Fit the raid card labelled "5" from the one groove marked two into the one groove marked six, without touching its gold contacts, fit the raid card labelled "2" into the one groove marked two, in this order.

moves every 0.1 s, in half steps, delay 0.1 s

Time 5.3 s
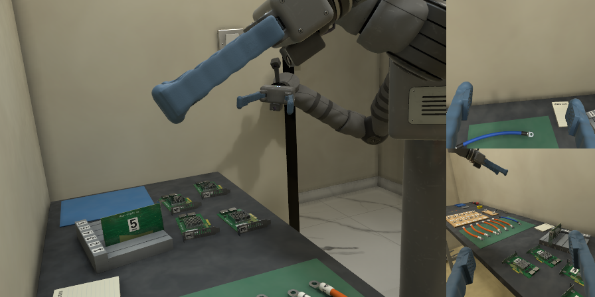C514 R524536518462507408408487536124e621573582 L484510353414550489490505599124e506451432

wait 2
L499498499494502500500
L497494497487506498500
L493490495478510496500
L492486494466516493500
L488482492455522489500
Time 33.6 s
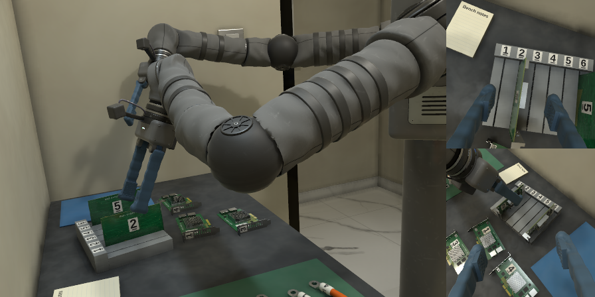C514 R453536492486572432402498518093e543503550 L449567440463590479451500587078e504530378

L517408509501498499500e479398492
L517424509e485414495
L514444506e490434498
L510464505e494456500
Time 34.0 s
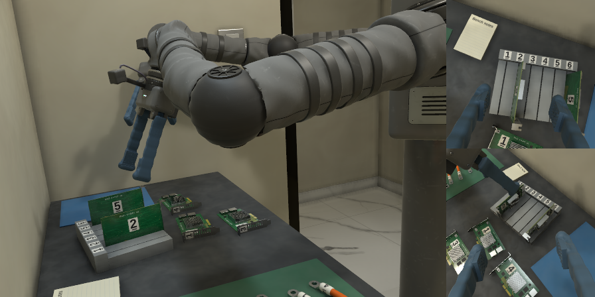C514 R453536492486572432402498518093e543503550 L452552441463590479451500587080e500514378

hold
hold
hold
L500500500
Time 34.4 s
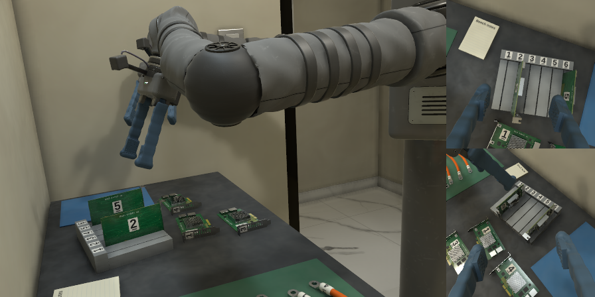C514 R453536492486572432402498518093e543503550 L453547442463591479450500587080e499508377

hold
hold
hold
hold
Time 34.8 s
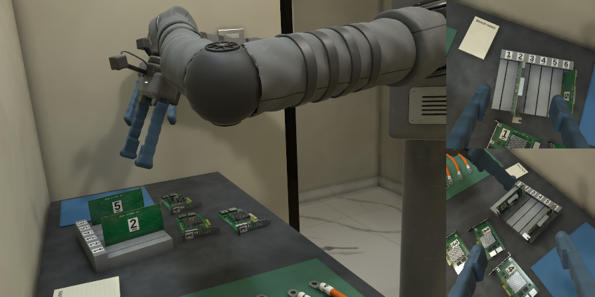C514 R453536492486572432402498518093e543503551 L453547442463591479450500587080e499508377

hold
hold
hold
hold
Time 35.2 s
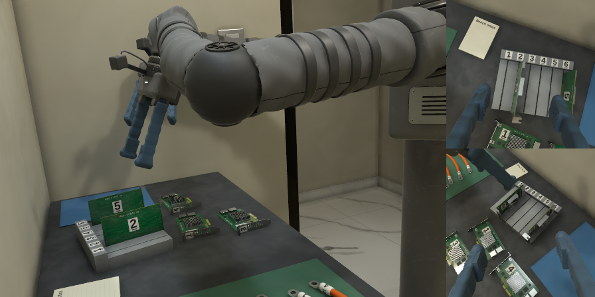C514 R453536492486572432402498518093e543503551 L453547442463591479450500587080e499508377

done
